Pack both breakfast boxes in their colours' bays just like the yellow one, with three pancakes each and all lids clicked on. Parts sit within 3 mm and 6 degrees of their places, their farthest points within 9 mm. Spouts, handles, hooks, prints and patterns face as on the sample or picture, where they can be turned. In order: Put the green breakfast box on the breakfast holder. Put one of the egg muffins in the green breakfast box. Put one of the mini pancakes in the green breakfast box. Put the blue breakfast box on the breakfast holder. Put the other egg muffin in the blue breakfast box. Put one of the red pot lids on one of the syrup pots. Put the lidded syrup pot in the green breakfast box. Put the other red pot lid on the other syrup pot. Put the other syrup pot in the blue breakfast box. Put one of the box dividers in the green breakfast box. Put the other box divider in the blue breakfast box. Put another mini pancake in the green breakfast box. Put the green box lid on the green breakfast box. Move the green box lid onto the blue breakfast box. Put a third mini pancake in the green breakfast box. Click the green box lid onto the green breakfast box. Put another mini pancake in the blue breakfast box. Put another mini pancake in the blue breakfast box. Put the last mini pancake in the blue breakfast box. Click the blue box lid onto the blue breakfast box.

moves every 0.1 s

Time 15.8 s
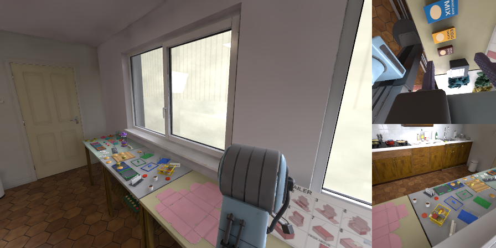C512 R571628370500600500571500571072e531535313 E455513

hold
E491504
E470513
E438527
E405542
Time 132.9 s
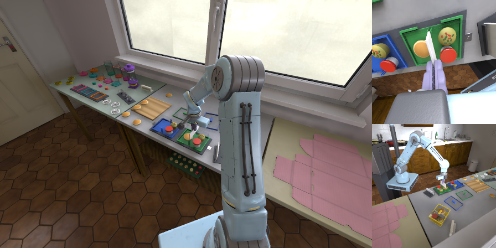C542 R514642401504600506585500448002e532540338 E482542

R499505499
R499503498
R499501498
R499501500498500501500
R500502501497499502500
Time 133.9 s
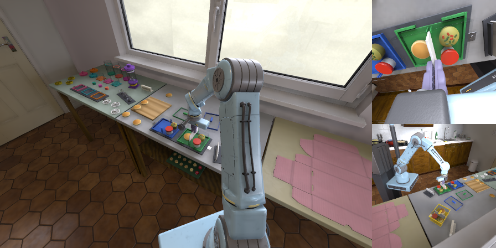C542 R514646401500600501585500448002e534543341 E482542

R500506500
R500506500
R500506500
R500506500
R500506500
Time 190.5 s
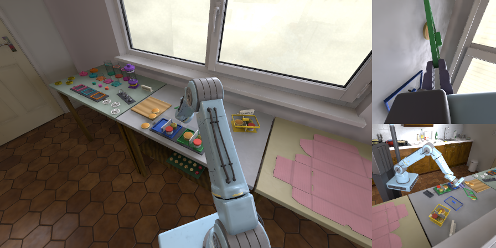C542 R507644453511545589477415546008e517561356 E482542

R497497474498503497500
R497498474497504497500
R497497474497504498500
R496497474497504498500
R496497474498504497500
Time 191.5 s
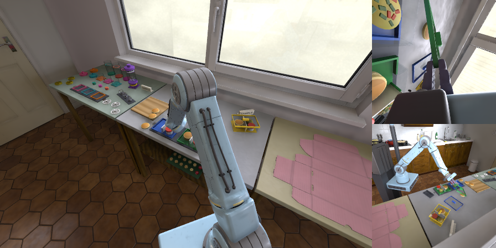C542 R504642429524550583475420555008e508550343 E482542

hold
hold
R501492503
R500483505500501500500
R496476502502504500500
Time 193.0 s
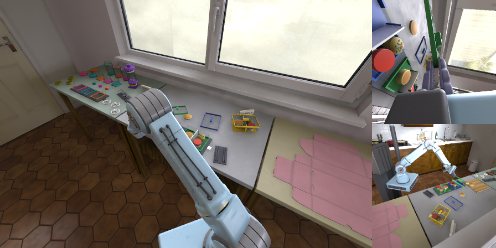C542 R480632419566522572496406533008e477563334 E482542

R473512491511515498500
R473513492511515498500
R474513493510515499500
R476513495510515499500
R477514497510515499500
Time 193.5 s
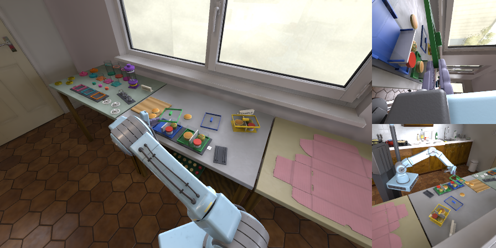C542 R466639415584508554500401515008e461587334 E482542

R480515499510514499500
R483514500509512499500
R487514500506509499500
R491515499504505499500
R497510500
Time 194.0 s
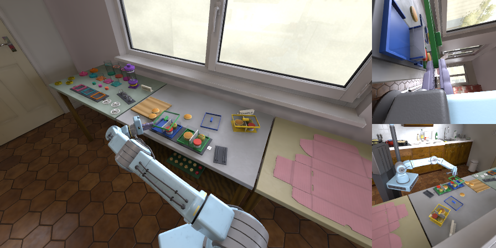C542 R458647414593501537500400501008e456615337 E482542

R499504500501501500500
R500501501
hold
R500500500
hold
hold
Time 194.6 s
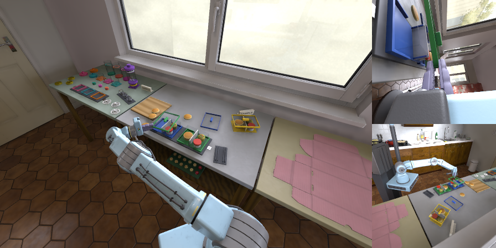C542 R457648415593500536500400501008e456617337 E482542

hold
R500503500
R500507500500500501500
R500507500
R500505500
R500503500
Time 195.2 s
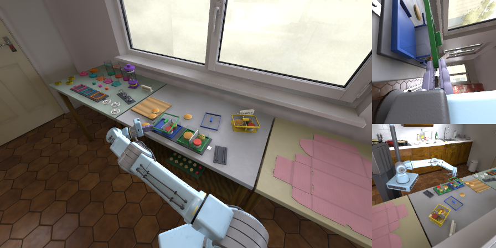C542 R457651415593501536501400501008e456619337 E482542

R500502500500500500513
hold
hold
hold
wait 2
R499503500
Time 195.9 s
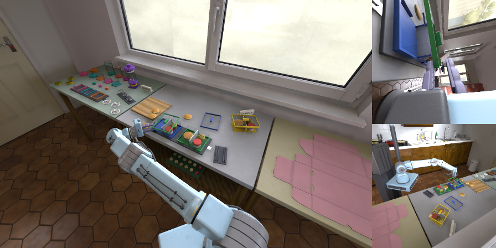C542 R457651415593501536501400501022e456619337 E482542

R498505500
R494504499500498500500
R490500497500496500500
R486500496500495500500
R486499497499495499500
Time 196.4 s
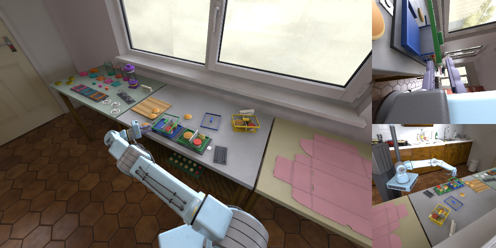C542 R453653414592501540501400501022e455621336 E482542

R489493501495493497500
R492486504491491495540
R493482507487488493540e500465494
R492482509483485491540
R493483514482484491531
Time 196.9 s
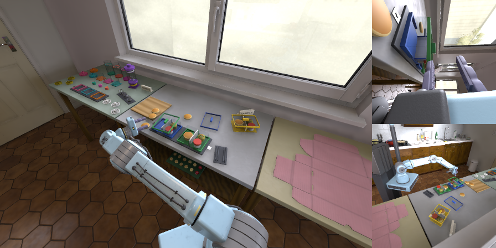C542 R448646416582502557489402519047e454608332 E482542

R495485518482483491500
R499490521483484491500
R501492523483483491500
R502496524483484491500
R503498525483484491500
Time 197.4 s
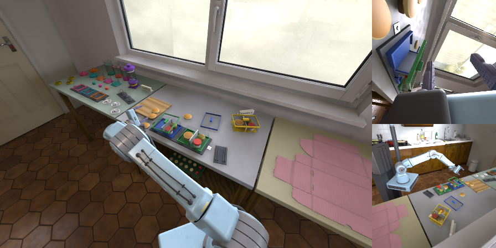C542 R447640427563511577463417542065e459592335 E482542

R504500525482484491500
R505500524482483491500
R505501524483483491500
R505502525483484491500
R506502525482484491500
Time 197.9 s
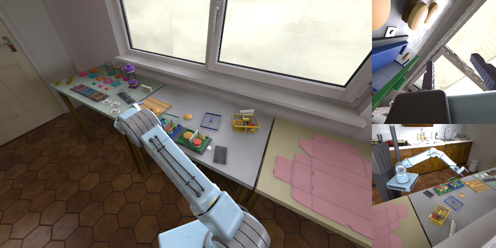C542 R450641440541529586436441550065e470582342 E482542

R506502525482483491500
R506502524483484491500
R505504524483484491500
R506506524482484491500
R506507523482484491500
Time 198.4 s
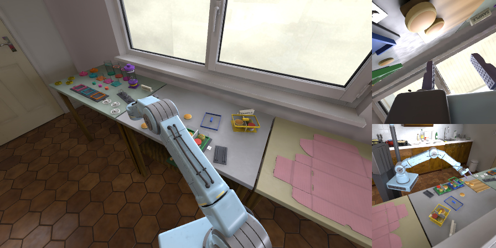C542 R453642453522552582414471542065e484580353 E482542

R506509521484485492500
R505510518485485492500
R505514514485486492500
R505517511484485492500
R505519508487488493500
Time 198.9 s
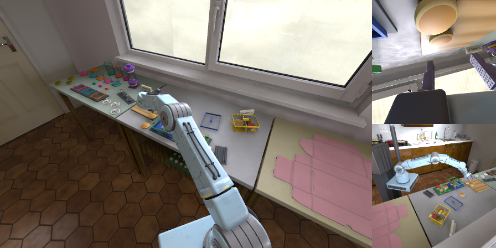C542 R455649462511572568402494521065e495590363 E482542

R505519505493493496500
R503515502
R502507501499499499500
R500502500
R499501500500500500500
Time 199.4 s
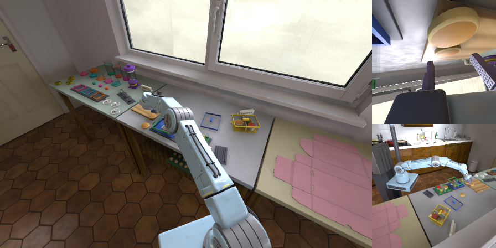C542 R457655464509577564401500515065e496596366 E482542

hold
hold
hold
R501504504
R502509508
R502513510
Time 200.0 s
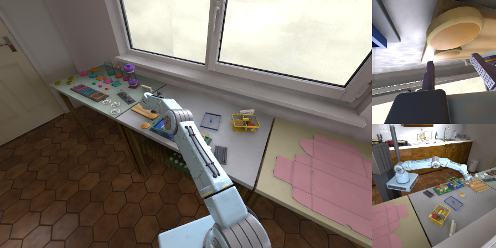C542 R457657465509577564401499515065e496600367 E482542

R501511509
R500508506
R499504503
hold
hold
